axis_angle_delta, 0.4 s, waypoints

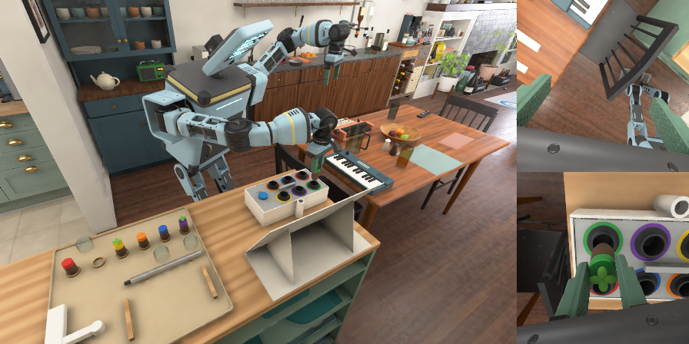R 593 4 168, 0 0 -100, -17 -99 -1, 28. L 425 439 389, 0 0 -100, 0 -100 0, 110. Base. Camera 899 -830 756, -47 66 -58, 81 59 1

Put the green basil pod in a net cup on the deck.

right position: 0.0 0.0 -1.2; rotation: -0.65 0.75 0.14 0.2; gripper: 0.1
left position: 0.0 0.0 0.0
base: 0.0 0.0 0.0
